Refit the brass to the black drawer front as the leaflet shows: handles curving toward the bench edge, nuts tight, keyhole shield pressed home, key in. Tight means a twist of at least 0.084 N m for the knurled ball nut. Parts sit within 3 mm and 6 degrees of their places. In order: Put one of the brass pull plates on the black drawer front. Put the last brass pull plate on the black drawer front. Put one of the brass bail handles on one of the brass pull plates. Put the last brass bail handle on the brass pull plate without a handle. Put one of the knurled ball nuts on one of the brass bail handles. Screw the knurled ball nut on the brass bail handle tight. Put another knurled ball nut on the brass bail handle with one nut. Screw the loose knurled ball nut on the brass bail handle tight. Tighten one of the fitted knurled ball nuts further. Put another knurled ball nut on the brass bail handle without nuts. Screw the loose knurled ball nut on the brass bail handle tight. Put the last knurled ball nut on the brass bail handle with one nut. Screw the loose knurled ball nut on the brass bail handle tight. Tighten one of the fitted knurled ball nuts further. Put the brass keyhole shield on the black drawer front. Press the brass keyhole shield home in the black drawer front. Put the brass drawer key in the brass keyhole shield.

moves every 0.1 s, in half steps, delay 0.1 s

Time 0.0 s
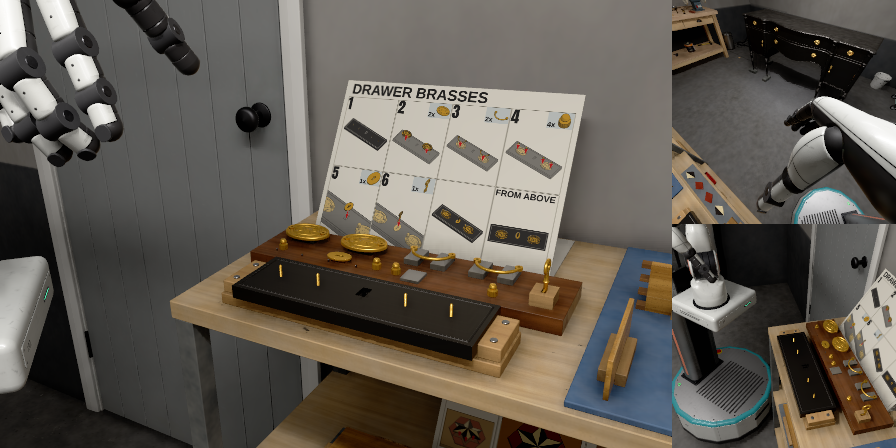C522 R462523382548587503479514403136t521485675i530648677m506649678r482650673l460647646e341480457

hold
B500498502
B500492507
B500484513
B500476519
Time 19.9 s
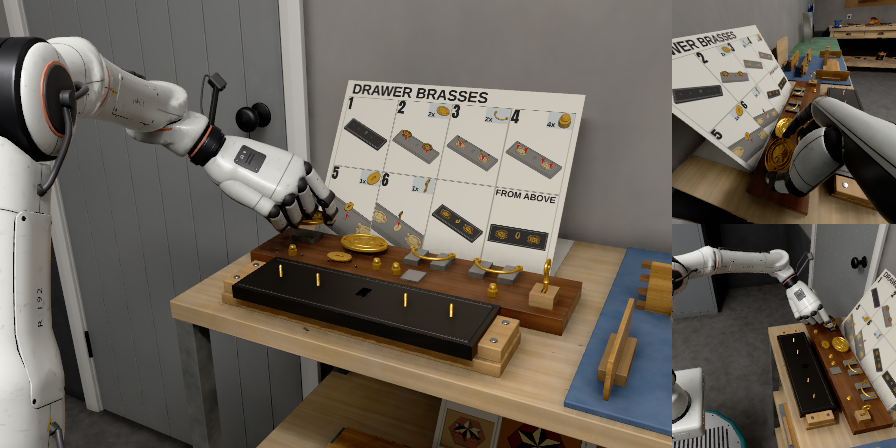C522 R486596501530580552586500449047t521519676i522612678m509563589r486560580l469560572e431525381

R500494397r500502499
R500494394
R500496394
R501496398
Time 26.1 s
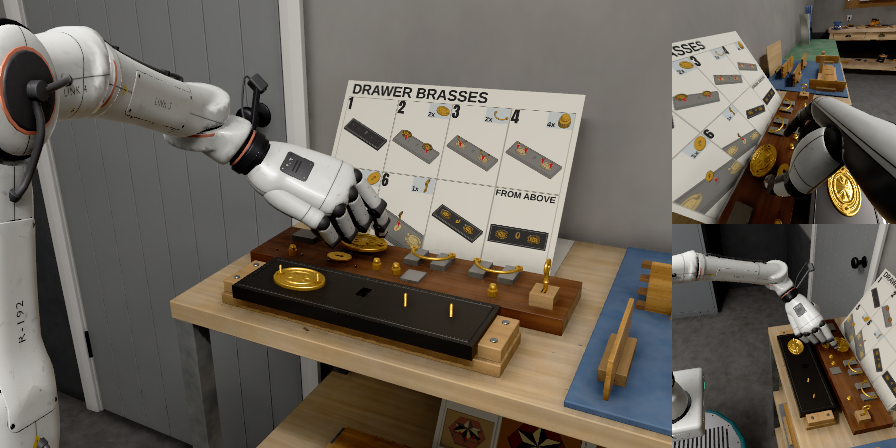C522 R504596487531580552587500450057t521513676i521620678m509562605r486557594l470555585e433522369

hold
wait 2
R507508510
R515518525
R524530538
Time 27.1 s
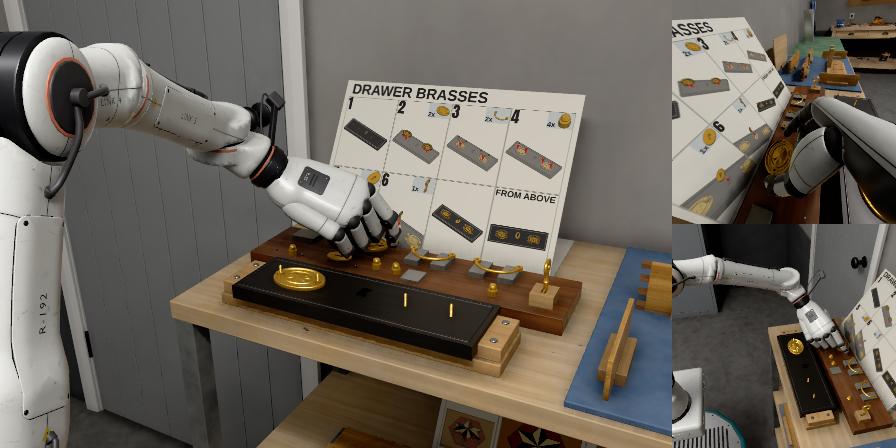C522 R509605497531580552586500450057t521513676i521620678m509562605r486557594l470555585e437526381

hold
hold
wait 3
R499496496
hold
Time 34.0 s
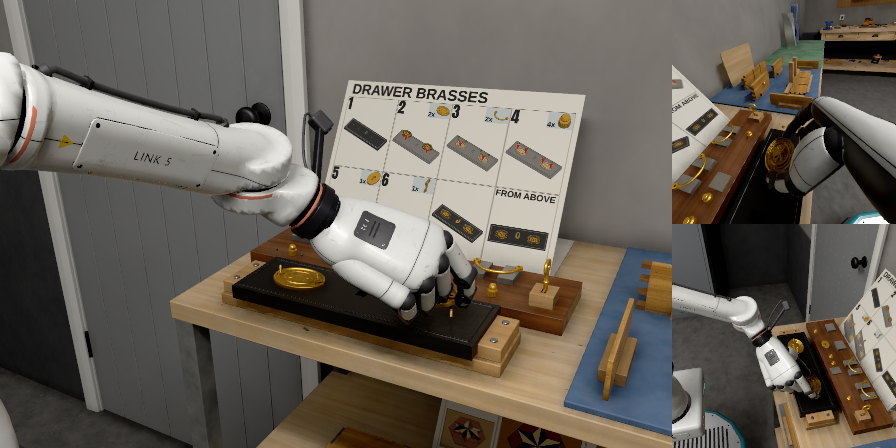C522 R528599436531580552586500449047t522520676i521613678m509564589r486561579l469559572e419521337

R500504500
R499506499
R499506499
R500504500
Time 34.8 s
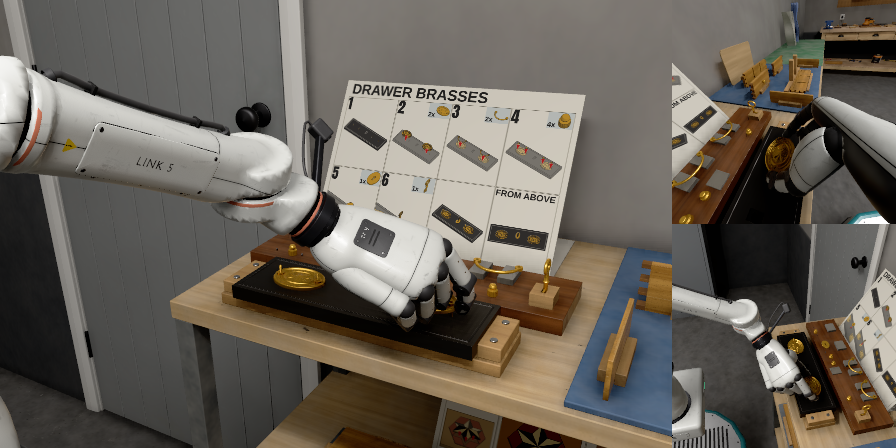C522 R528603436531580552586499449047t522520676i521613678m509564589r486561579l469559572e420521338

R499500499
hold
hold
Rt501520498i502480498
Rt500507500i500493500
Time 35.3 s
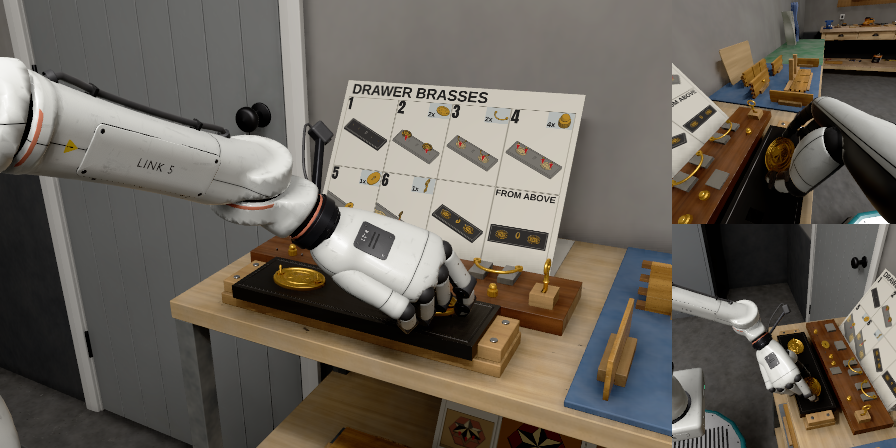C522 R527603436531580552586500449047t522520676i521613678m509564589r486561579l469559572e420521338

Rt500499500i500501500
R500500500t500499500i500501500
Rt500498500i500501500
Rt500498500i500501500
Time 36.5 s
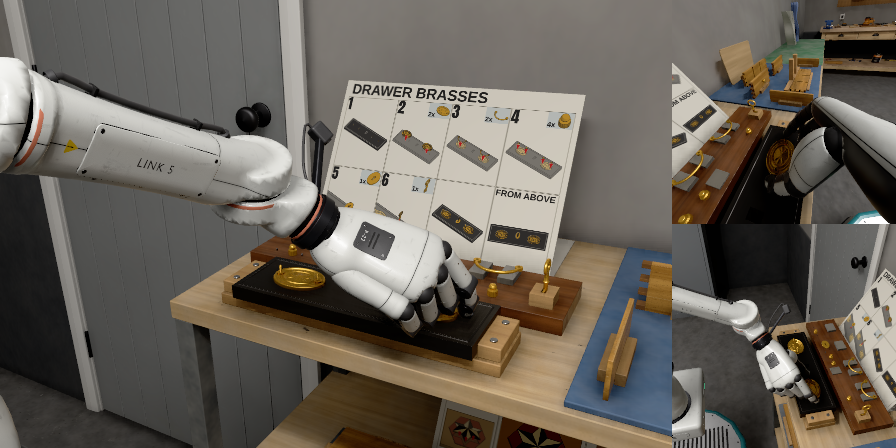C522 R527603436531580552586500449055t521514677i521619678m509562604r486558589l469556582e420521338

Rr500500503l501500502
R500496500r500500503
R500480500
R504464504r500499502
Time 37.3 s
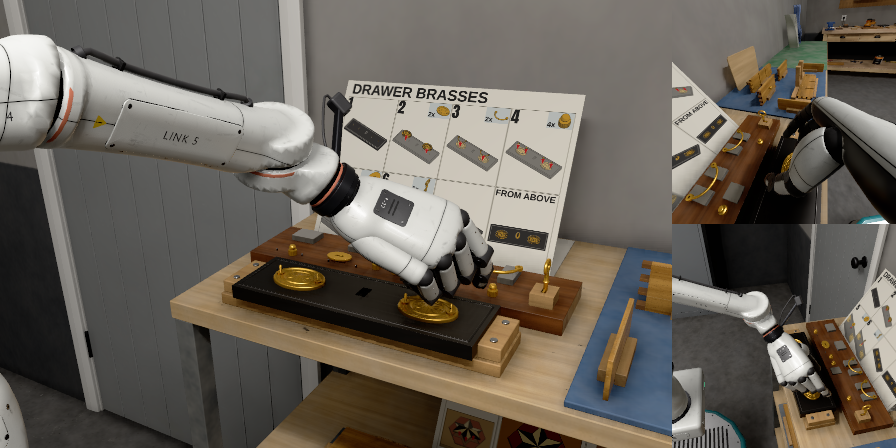C522 R537595446531580552586500449052t521516677i521617678m509562605r486557593l470555584e427520348

R572500569
R567498566
R552498550
R534500531
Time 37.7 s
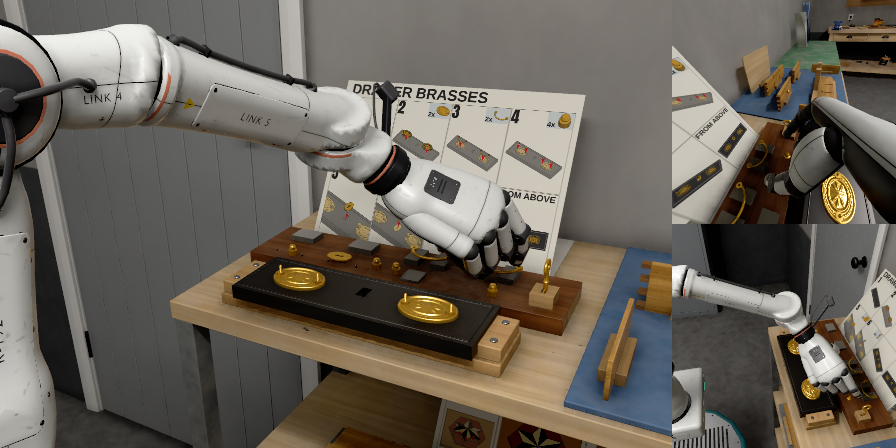C522 R551596460529581551587500450053t521515677i521618678m509562606r486557594l470555585e439521363

R516498515
hold
hold
hold
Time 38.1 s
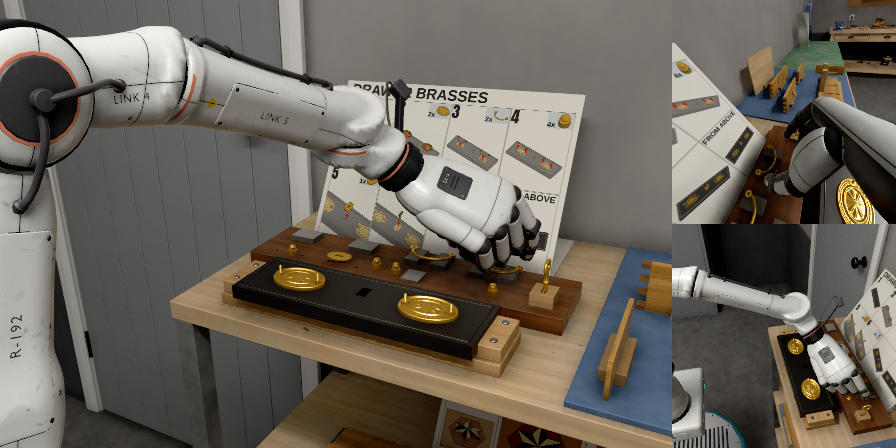C522 R553595463530580552586500450053t521515677i521618678m509562606r486557594l470555585e441522365

hold
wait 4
R499496499
hold
hold
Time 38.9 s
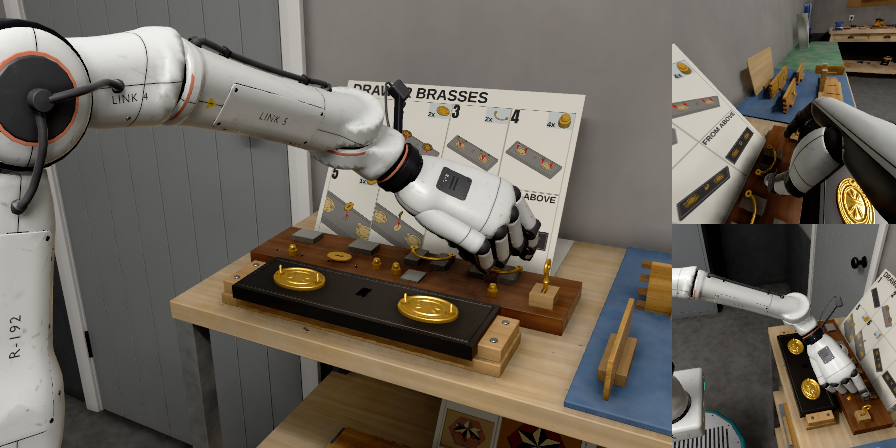C522 R553595463531580552586500450053t521515677i521618678m509562606r486557594l470555585e441522365

hold
R507508510
R516520523
R523532536
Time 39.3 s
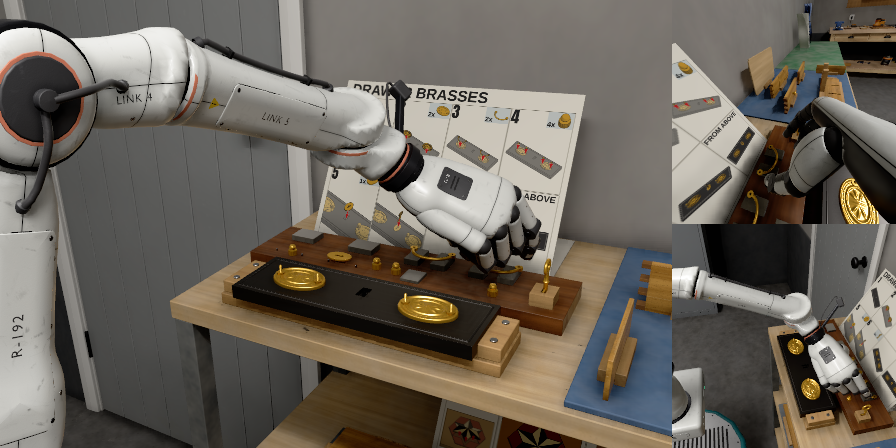C522 R555597465530580552586500450053t521515677i521618678m509562606r486557594l470555585e443522367

R524536541
R519534529
R509530516
R501516504
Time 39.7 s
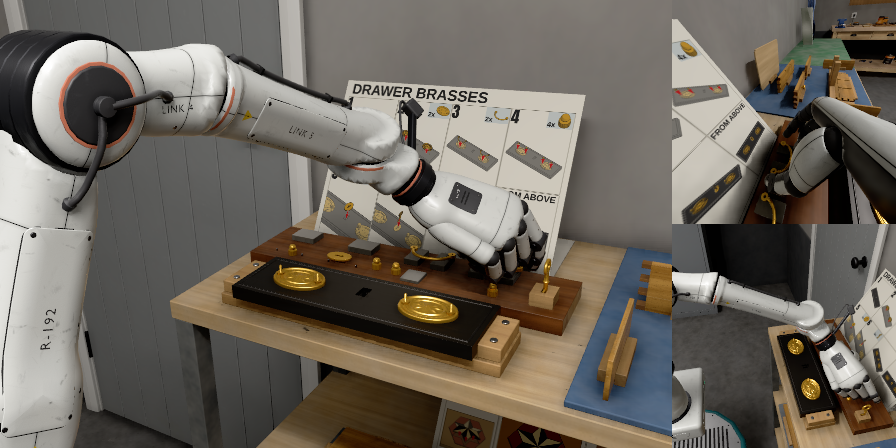C522 R559605472530580552586500450053t521515677i521618678m509562606r486557594l470555585e448525375

R499504499
R499496499503500500500
hold
hold
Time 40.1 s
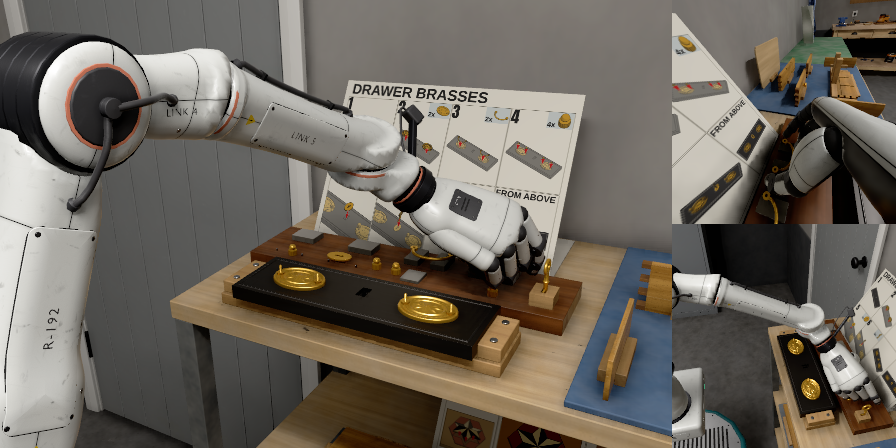C522 R559606472530579553586500450053t521515677i521618678m509562606r486557594l470555585e448525375

hold
R500498497
R500500497
R499502499
R499504499
R499504499
hold
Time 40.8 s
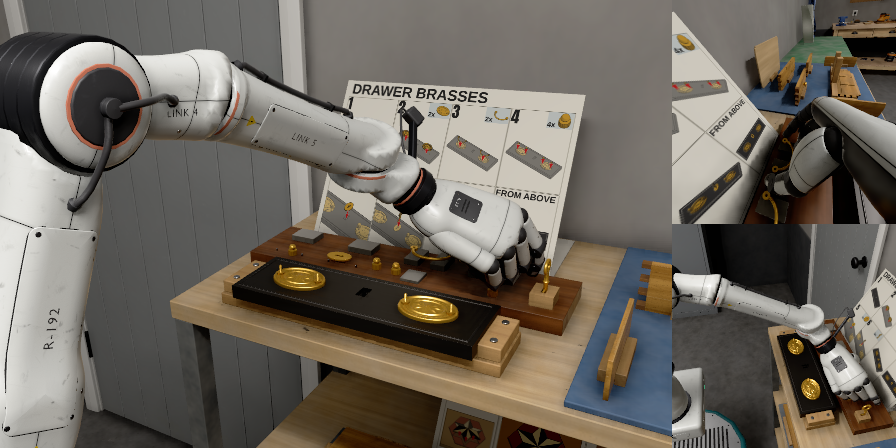C522 R559607472530579553586500450053t521515677i521618678m509562606r486557594l470555585e449525375

R499498499
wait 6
R500496497t500503500i500498500
Rt500505500i500495500
Rt500505500
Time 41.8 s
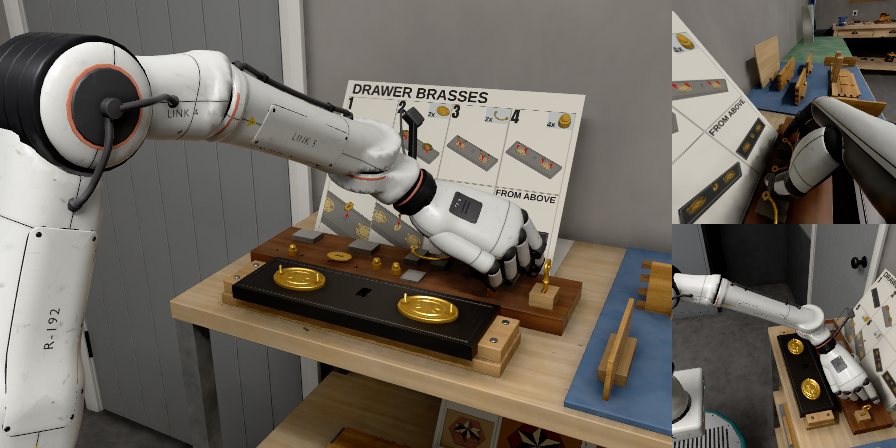C522 R559607472530579553586500450050t521518677i521616678m509562606r486557594l470555585e449525375

Rt500504500i500495500
Rt500499500i500499500
Rt500503500i500496500m500500499r500500499l501500499
R499498499t500507499i501493499m500500495r500500496l501500496
Rt500511499i501491499
Rm500500495r500500496l501501496
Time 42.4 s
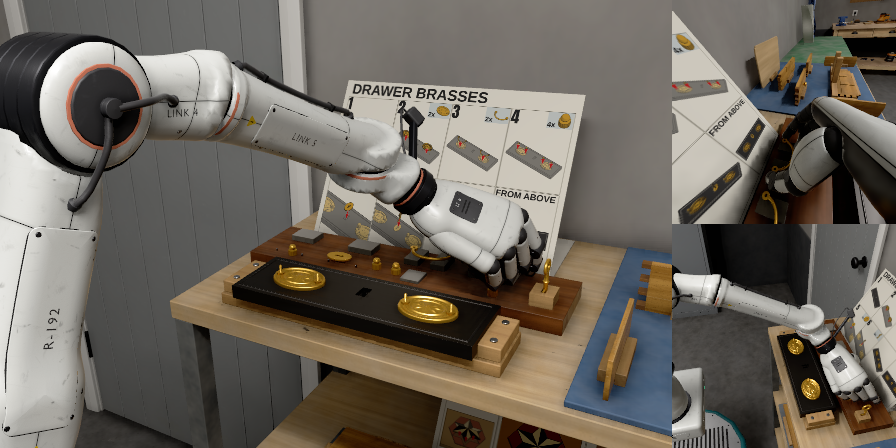C522 R559607472530579553586500450046t521520677i521612678m509562602r486557591l470556582e449525375

Rt501511499i501490499m500500496r500500496l501501496
Rm500500496r500500496
Rm500500496r500501496l500501497
Rm500500496r499501496l500501497
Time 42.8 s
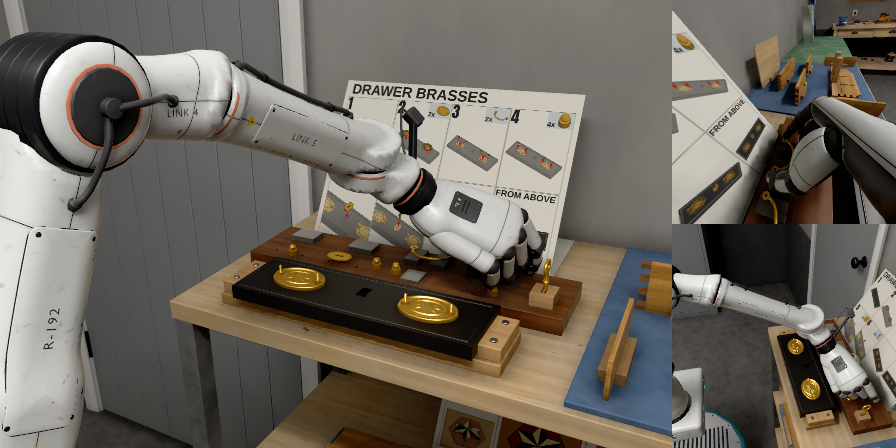C522 R559607472530579553586500450045t522521676i522612678m509562597r486557587l470557578e449525375

R499494499m500500496r499501496l500501497
R499480499m500500496r500501496l500501497
R497464497m500501496l500501497
R487452482r500502498l500501498
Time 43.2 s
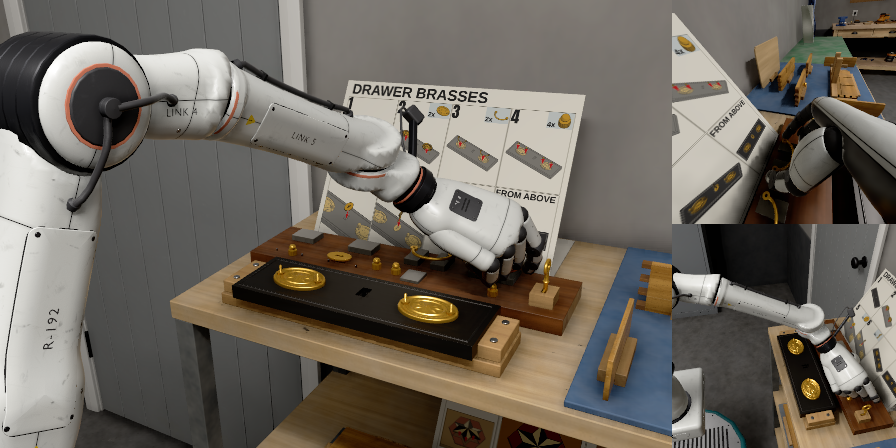C522 R559604472530579553586500450045t522521676i522612678m509562591r486558581l470558574e448525374

R470450465
R453466446m500501499r499502499
R439486431
R432496424
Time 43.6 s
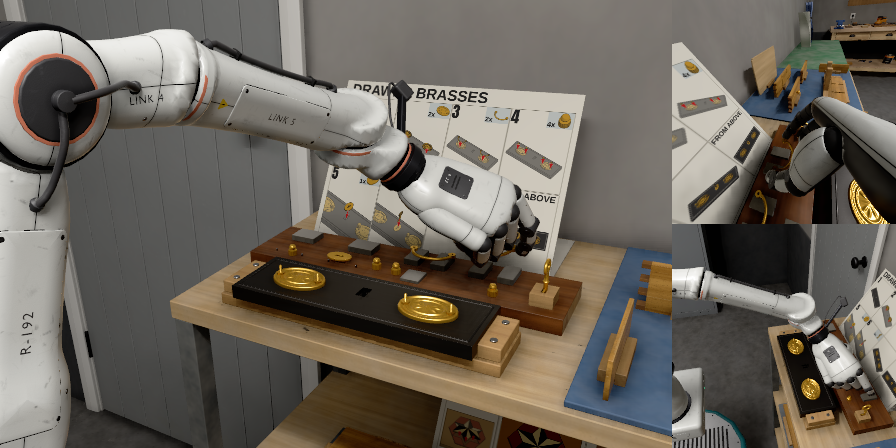C522 R551596463531579553586500450046t522521676i522612678m509564589r486560580l469559572e438521362

R432496424
R434498425
R435498427
R441502432
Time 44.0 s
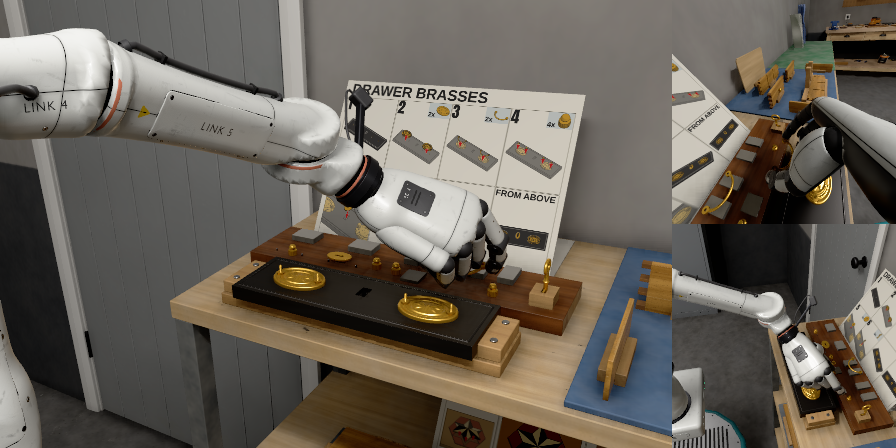C522 R537595447531579553586500450046t522521676i522612678m509564589r486560580l469559572e425520345

R451508444
R470518462
R484522477
R495516491
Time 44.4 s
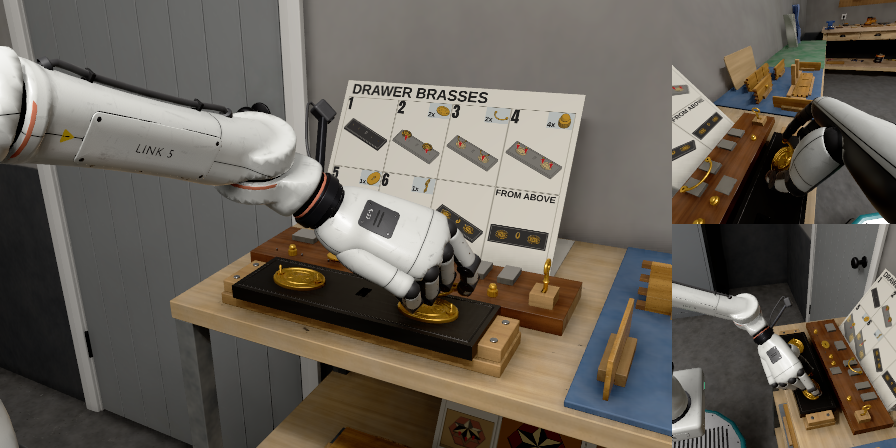C522 R528598436531579553586500450046t522521676i522612678m509564589r486560580l469559572e419521336

hold
R500500500
hold
hold
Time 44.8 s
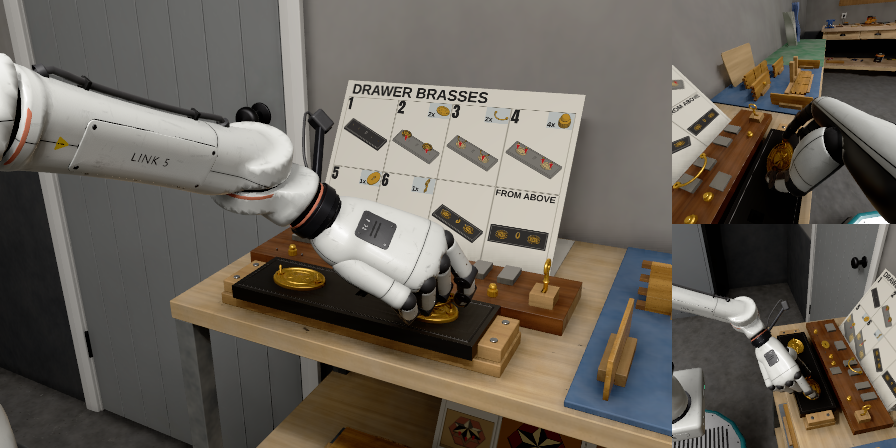C522 R527599436530579553586500450046t522521676i522612678m509564589r486560580l469559572e419521336

hold
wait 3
R501502499
hold
hold
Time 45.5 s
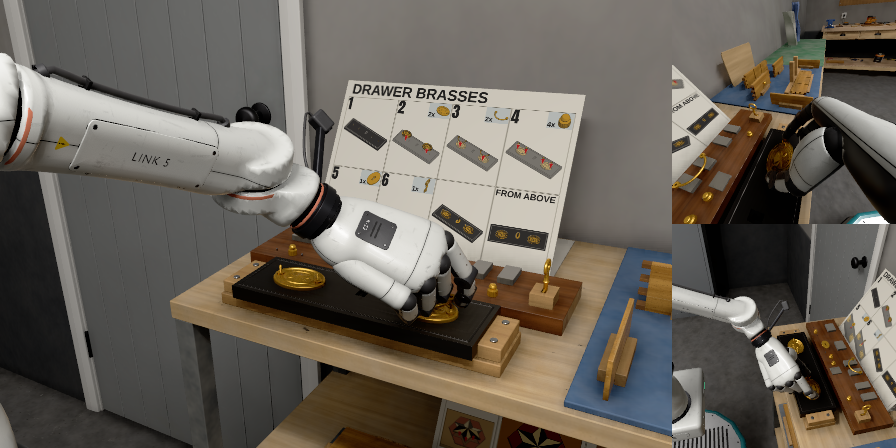C522 R528599436530579553586500450046t522521676i522612678m509564589r486560580l469559572e419521337

hold
R500500500
R500502500
R500506500
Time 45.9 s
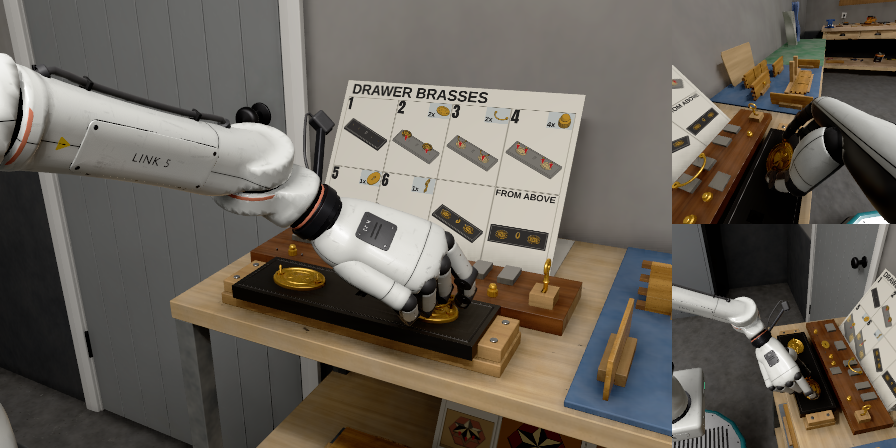C522 R528600436530579553586500450046t522521676i522612678m509564589r486560580l469559572e419521337

R500506500
R500504500
R500504500
R500506500
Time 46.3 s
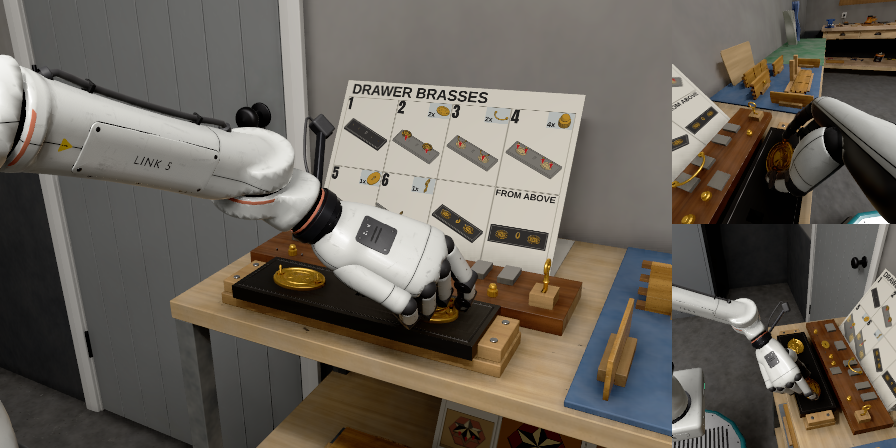C522 R528601436530579553586500450046t522521676i522612678m509564589r486560580l469559572e419521337

R499508499
R500508497
hold
hold
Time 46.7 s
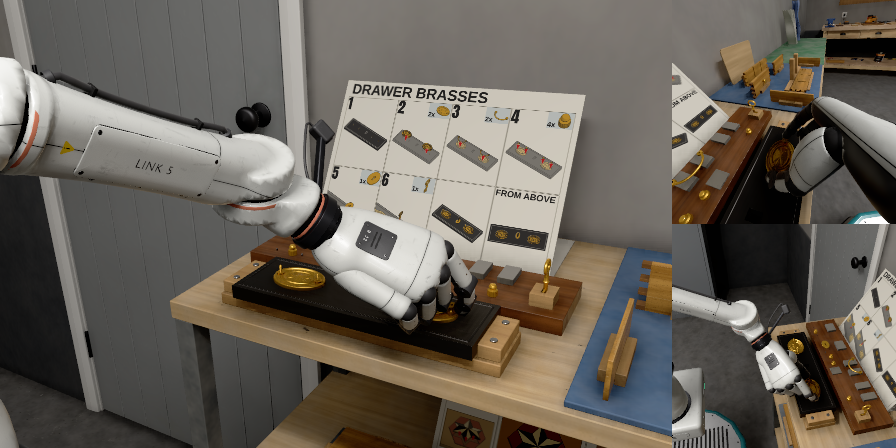C522 R528603436530579553587500450046t522521676i522612678m509564589r486560580l469559572e419521337

hold
Rt501505500i500495500
Rt499500500i500500501
R500500500t500499500i500501500
Rt500499500i500501500
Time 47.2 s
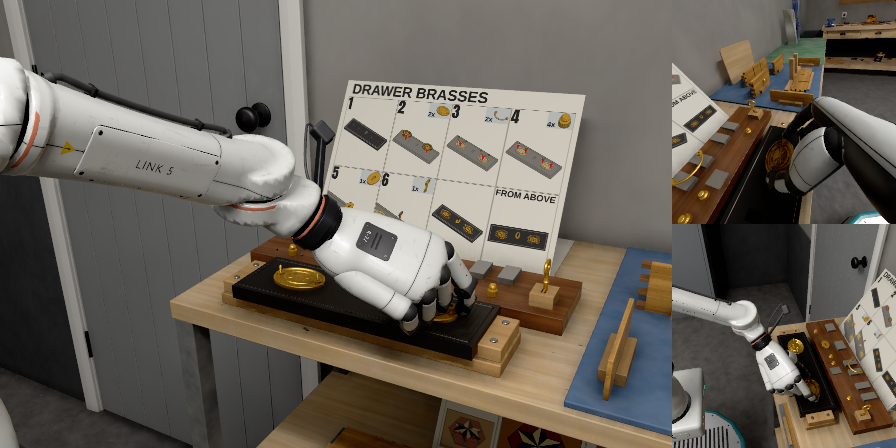C522 R528603436530579553586500450048t522519677i522613679m509564589r486560580l469559572e419521337

Rt500498500i500502499
Rt500497500i500503500
Rt500496500m500500501r500500501l500500501
Rt500498500m500499507r500497504l500500504
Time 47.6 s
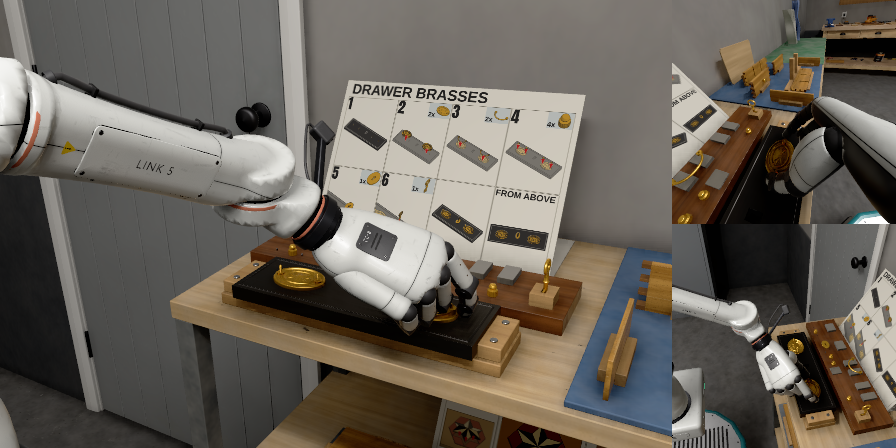C522 R528603436530579553586500450053t522516677i522617678m509564589r486560580l469559573e420521338

Rm500499508r500498508l500499505
Rm500500508r500499506l501497508
Rm500500508r500500504l501498505
Rm500499507r500500503
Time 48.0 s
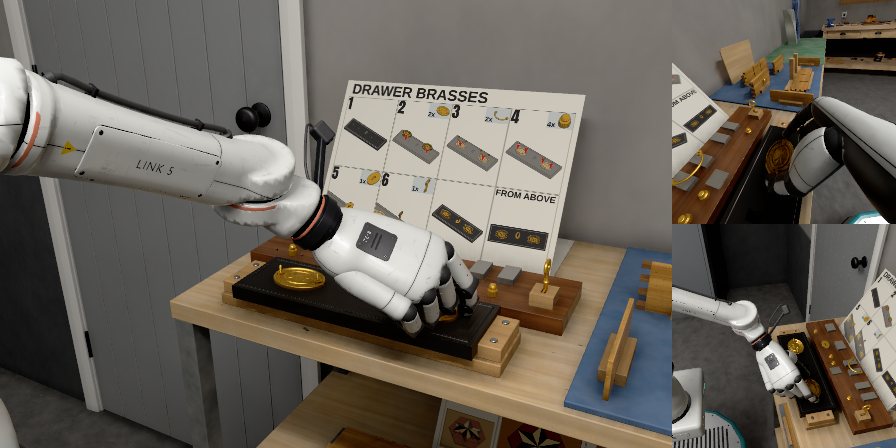C522 R528603436530579553586500450053t521515677i522617678m509563600r486558588l469557581e420521338

Rm500499505r500500503l500500502
Rr500500503l500500502
Rr500500503
R499490499m500500501r500500503l501499501
R499476499l501499501
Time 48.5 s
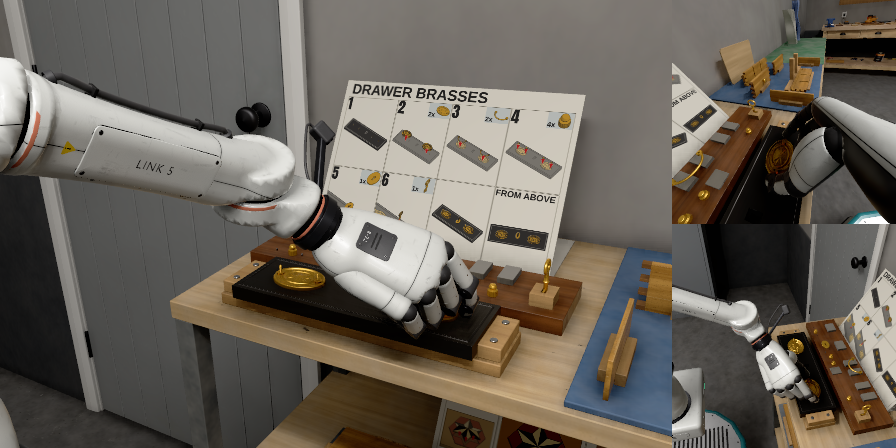C522 R528603436530579553586500450053t521515677i522617678m509562605r486558592l469557583e419521337

R502466514t500499500i500501500l501499501
R505466541
R506476565
R506490584499500499500
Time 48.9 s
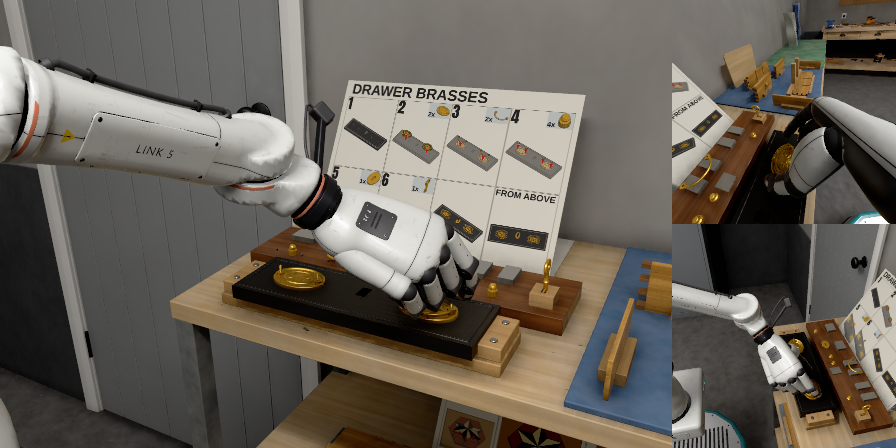C522 R528596442530579553586501450054t521515677i522617678m509562606r486558594l470555584e423520341

R508498591
R506502592
R508500588
R506500584
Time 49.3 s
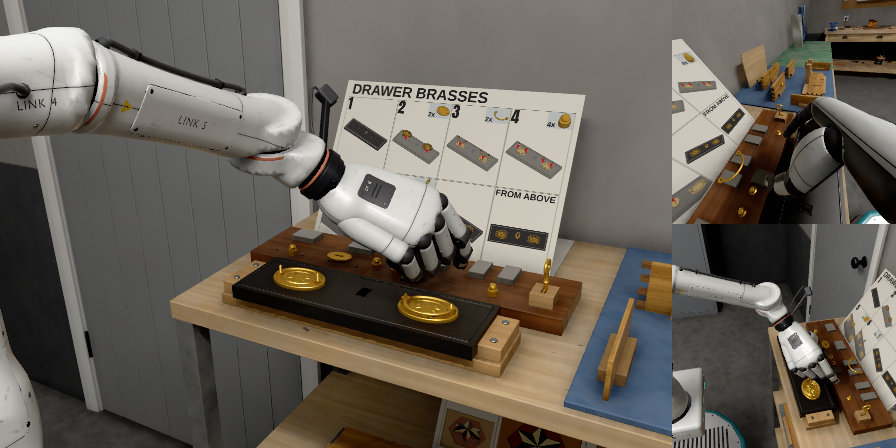C522 R530595461531580552586499449054t521515677i522618678m509562606r486558594l470555584e433520357

R506498568
R504498545
R502498526
hold
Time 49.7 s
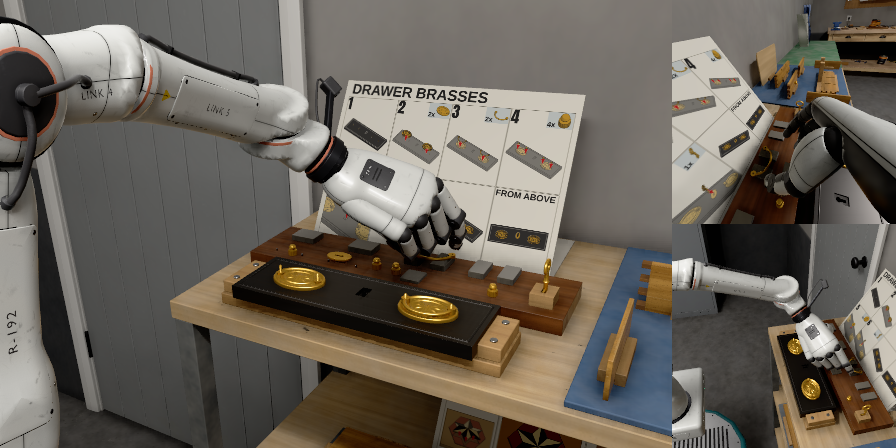C522 R531596475531580552586500449054t521515677i522618678m509562606r486558594l470555584e437521366

hold
hold
hold
hold
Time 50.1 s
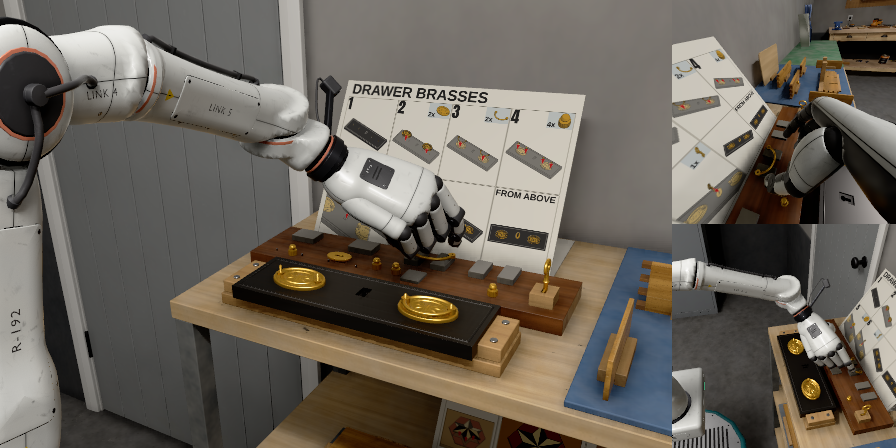C522 R531595476531579552586500450054t521515677i522618678m509562606r486558594l470555584e437521366

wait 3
R508508512
R516520526
R523530536
R524536541
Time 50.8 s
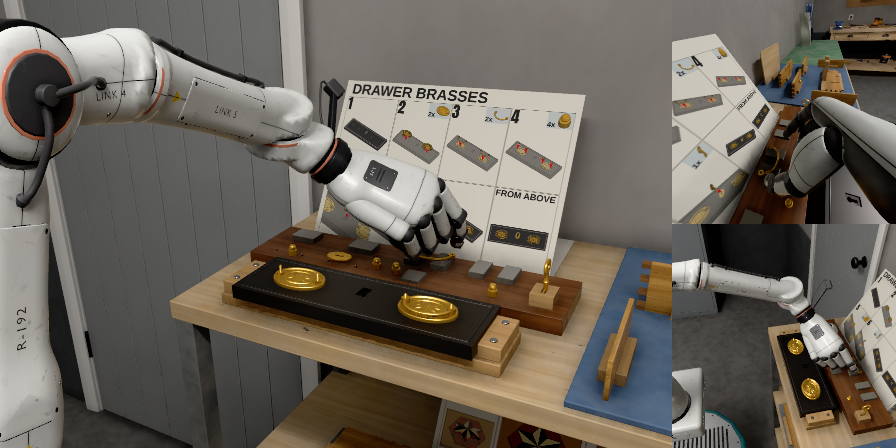C522 R533599479531580552586500450054t521515677i522618678m509562606r486558594l470555584e440523372

R519536532
R508530514
R503514503
hold
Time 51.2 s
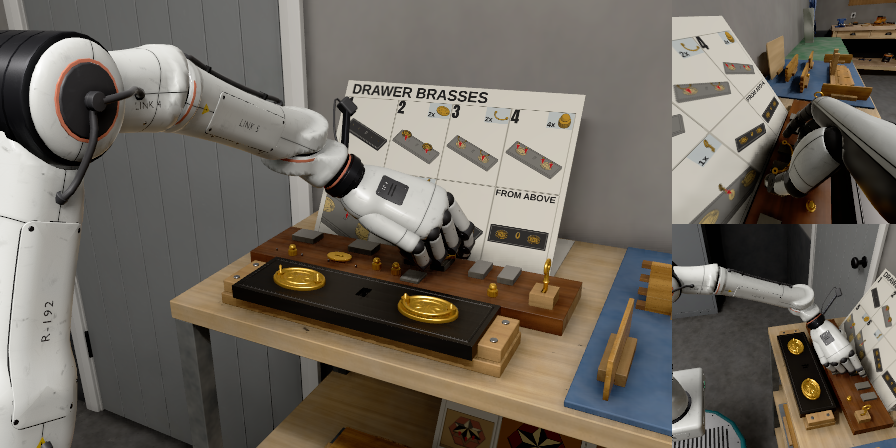C522 R536606485531580552586500450054t521515677i522618678m509562606r486558594l470555584e443525378

R500498497
hold
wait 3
R497496497
hold
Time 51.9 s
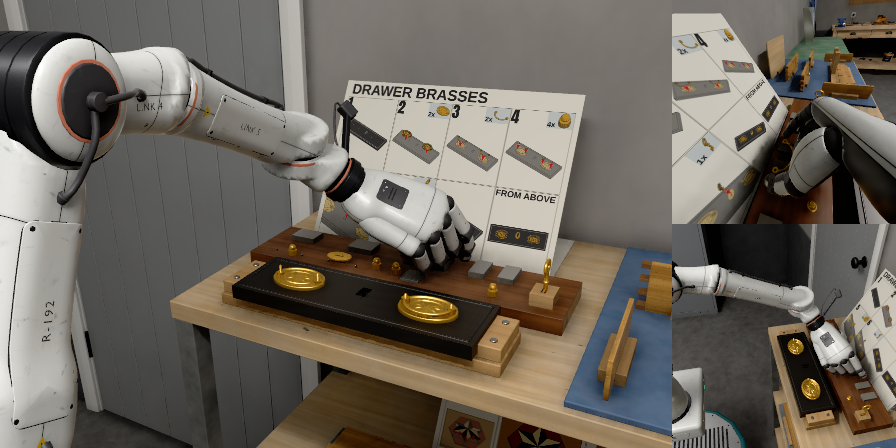C522 R536606485531579552586500450054t521515677i522618678m509562606r486558594l470555584e443525378

hold
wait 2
R500500497
R500502497
R500504497
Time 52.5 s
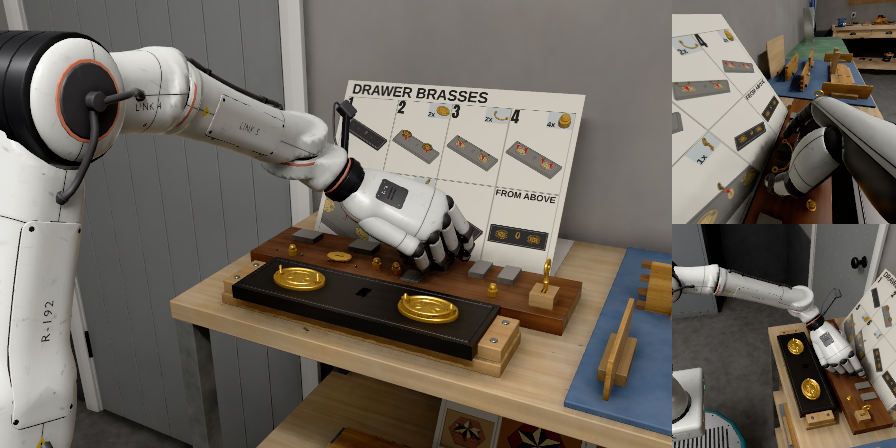C522 R536606485531579552586500450054t521515677i522618678m509562606r486558594l470555584e443525378

hold
R499502499
R499502499
R500504500
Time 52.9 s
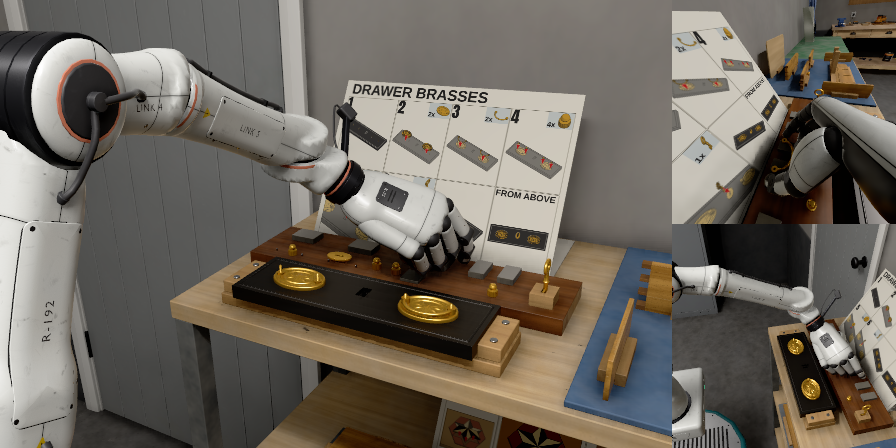C522 R536607485531579552586500450054t522515677i522618678m509562606r486558594l470555584e443525378

R500498497
Rt499500500
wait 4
R500498500
R500496500t500503500i500498500
Rt500505500i500495500
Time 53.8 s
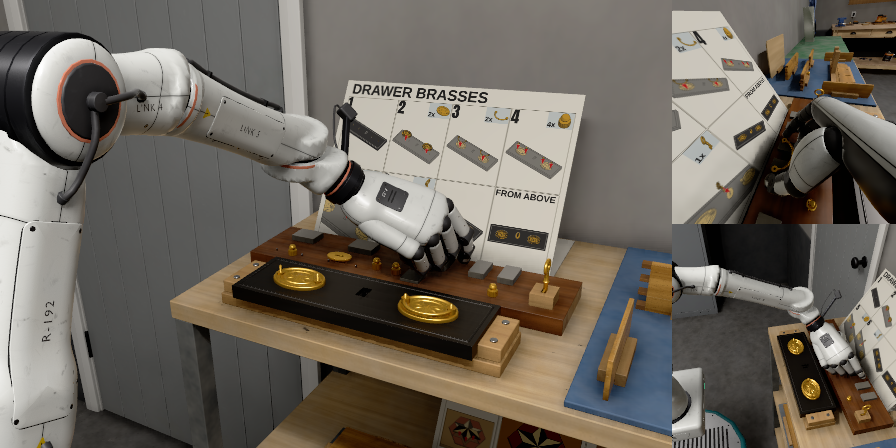C522 R536607485531580552586500450053t521515677i522617678m509562606r486558594l470555584e443525378

Rt500505500
R500498497t500504500i500495500
Rt500499500i499500500
Rt500503500i500497500m500500499r500500499
Rt500507499i501493499m500500496r500500496l500501497
Rt500511499i501490499m500499495l501501496
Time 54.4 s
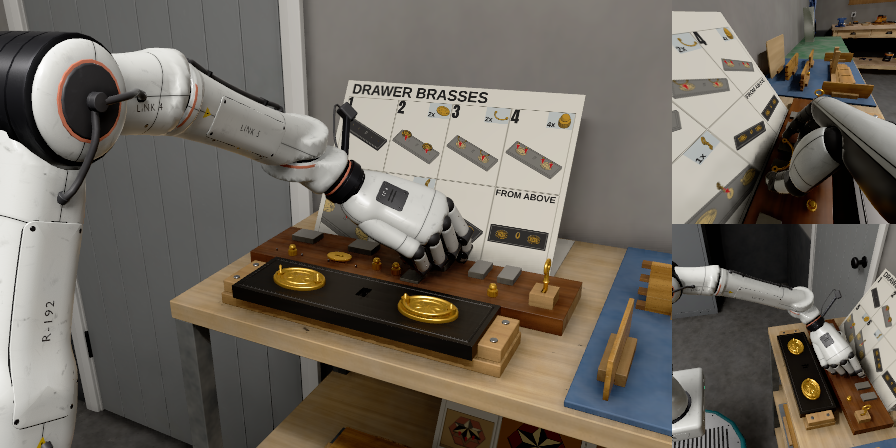C522 R536607485531579552586500450047t522519677i521613678m509562605r486557593l470555584e443525378

Rm500500495r500500496
Rt501511499i501489499m500500495r500500496l501501497
Rm500500496r500500496l501501497
Rm500500496r500501496l500501497
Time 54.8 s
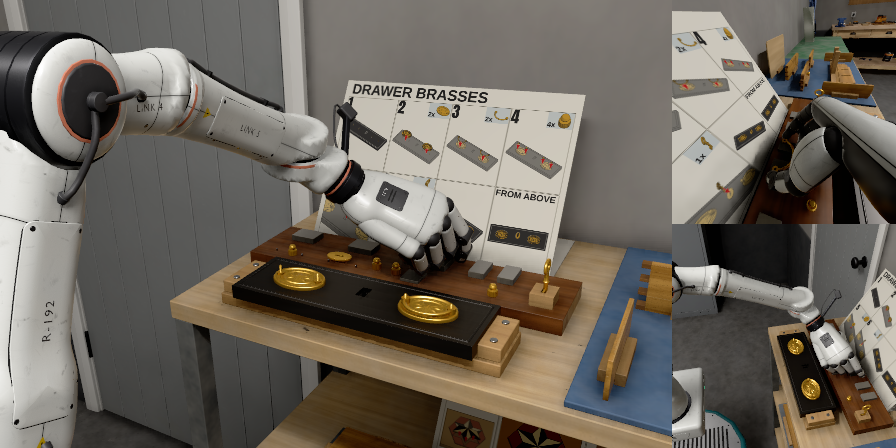C522 R536607485531579552586500450045t522520676i522612678m509562598r486557588l470557579e443525378

Rt500511499m500500496r500501496l500501497
R499494499m500500496r500501496l500501497
R499482499m500500496r499501496l500501497
R497466497
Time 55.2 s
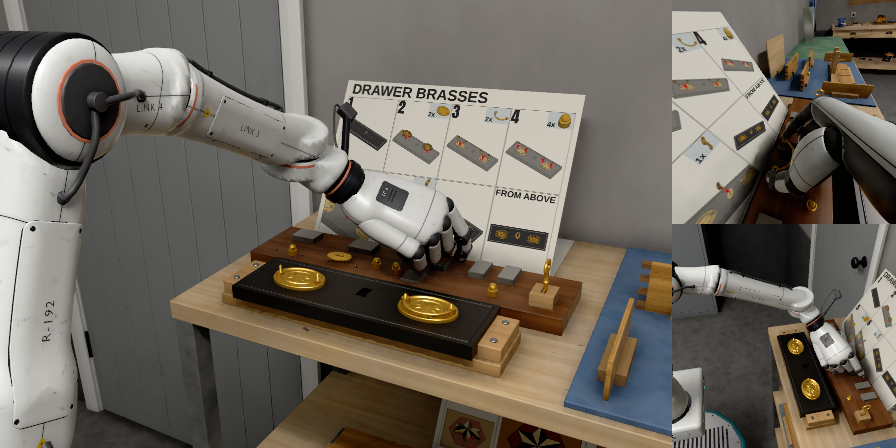C522 R536606485531580552586500450045t521520676i522612678m509562593r486558583l470558575e443525378

R482452489m500501497r499502498l500501498
R464450482
R438464471
R418488464m500501500r500501499
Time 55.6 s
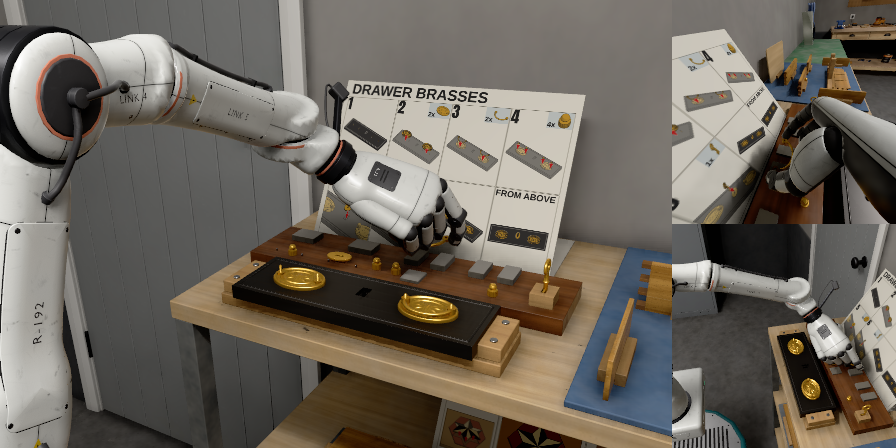C522 R531596483531579553586500450046t521520676i522612678m509563589r485560580l469560573e438522370

R411496462
R408498459
R410498458
R411498460
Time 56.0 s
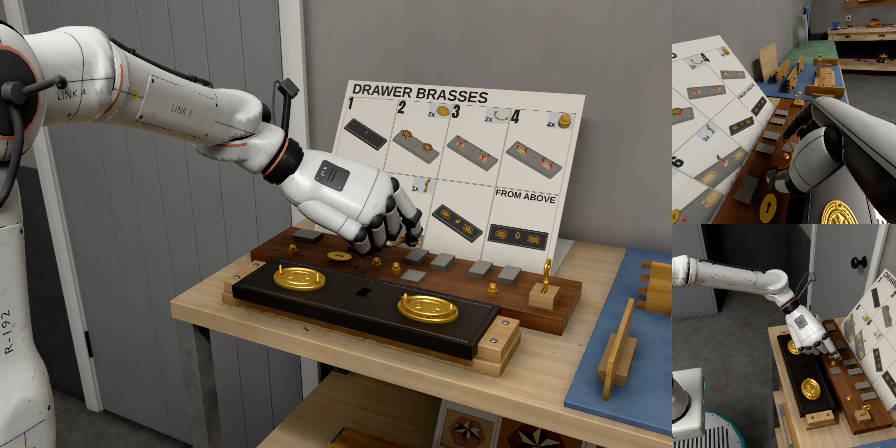C522 R511596474532579553586499449046t521520676i522612678m509564589r486561580l469560572e431520358

R410498461
R410500461
R424502464
R440508471497500503500
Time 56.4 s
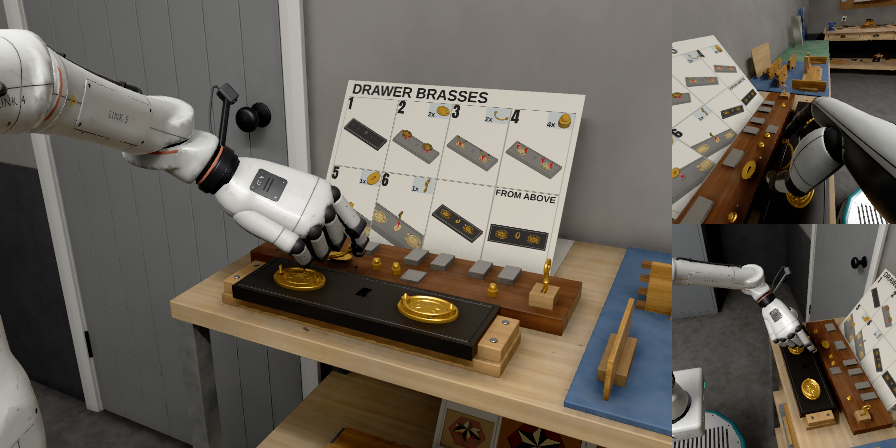C522 R492595466532579553586499449046t521520676i522612678m509564589r486561580l469560572e429520346

R463518477
R481524485
R493518493
hold
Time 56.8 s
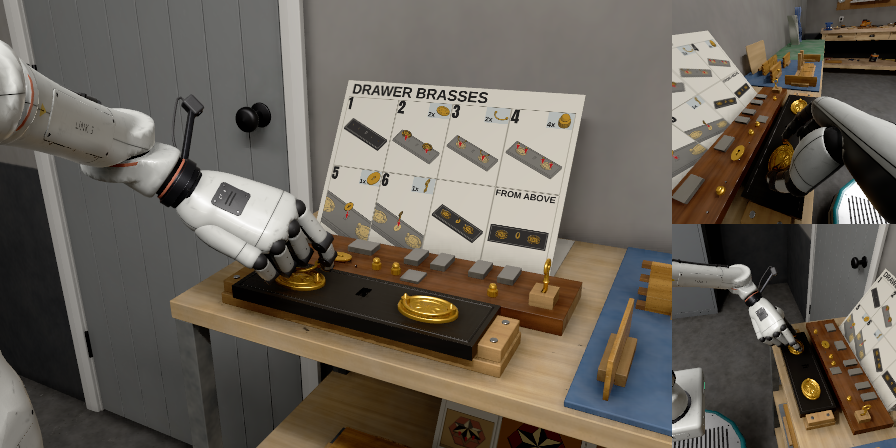C522 R485599462531579552586499449046t521520676i522612678m509564589r486561580l469560572e429520344

hold
hold
hold
hold
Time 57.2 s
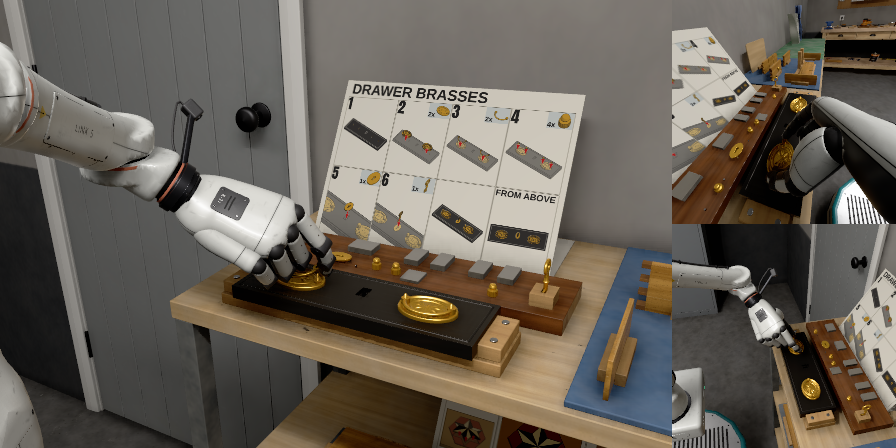C522 R485599462531580552586500449046t521520676i522612678m509564589r486561580l469560572e429520344

hold
Rt502511499
hold
R501500499
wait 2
